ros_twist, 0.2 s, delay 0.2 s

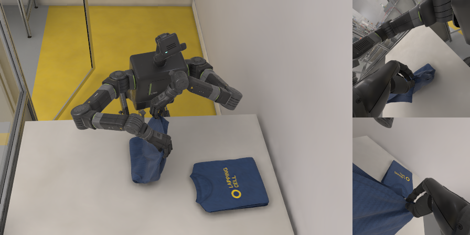R 560 -135 1042, 18 14 -97, 38 90 20, 0, tips 15 33 124, 21 47 124, 8 48 126, -13 47 122, -27 49 110. L 337 -87 1045, 14 5 -99, 9 99 6, 2, tips 15 -50 122, 21 -68 125, 4 -65 126, -13 -62 121, -28 -64 109. Base. Camera 1491 -526 2465, -59 27 -76, 33 94 8

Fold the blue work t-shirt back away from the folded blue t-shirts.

right_twist: {linear: {x: 0.067, y: 0.047, z: 0.164}, angular: {x: 0.16, y: -0.11, z: -0.08}}
right_gripper: {position: 0.000}
right_thumb: {thumb_x: 0.000, thumb_y: 0.000, thumb_z: 0.000}
right_index: {index_x: 0.000, index_y: 0.000, index_z: 0.000}
right_middle: {middle_x: 0.000, middle_y: 0.000, middle_z: 0.000}
right_ring: {ring_x: 0.000, ring_y: 0.000, ring_z: 0.000}
right_little: {little_x: 0.000, little_y: 0.000, little_z: 0.000}
left_twist: {linear: {x: 0.069, y: 0.042, z: 0.160}, angular: {x: 0.00, y: -0.12, z: 0.06}}
left_gripper: {position: 0.000}
left_thumb: {thumb_x: 0.000, thumb_y: 0.000, thumb_z: 0.000}
left_index: {index_x: 0.000, index_y: 0.000, index_z: 0.000}
left_middle: {middle_x: 0.000, middle_y: 0.000, middle_z: 0.000}
left_ring: {ring_x: 0.000, ring_y: 0.000, ring_z: 0.000}
left_little: {little_x: 0.000, little_y: 0.000, little_z: 0.000}
cmd_vel: {linear: {x: 0.000, y: 0.000}, angular: {z: 0.00}}
